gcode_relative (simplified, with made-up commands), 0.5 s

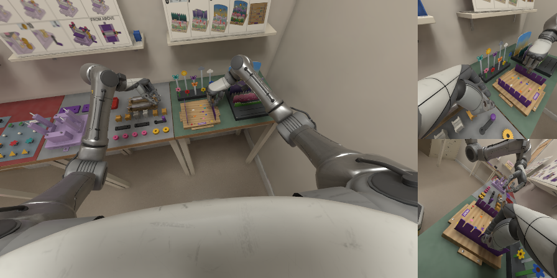R 659 -87 63, 0 14 -99, -10 99 14, 0, tips 18 46 133, 18 57 135, 7 49 67, -11 47 60. L 641 188 138, -25 -47 -85, -94 33 9, 3, tips 16 -36 135, 17 -64 135, 7 -47 81, -11 -44 72. Base. Camera 123 -7 620, 50 -5 -86, -11 -99 0

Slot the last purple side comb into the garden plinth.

T1 G91 G1 X-0.1 Y-1.2 Z-6.0 A0.5 B0.9 C0.0 S0.6
T1 M100 (thumb) -1.0 0.0 0.0
T2 G91 G1 X0.0 Y0.0 Z0.0 A0.0 B0.0 C0.0 S3.6
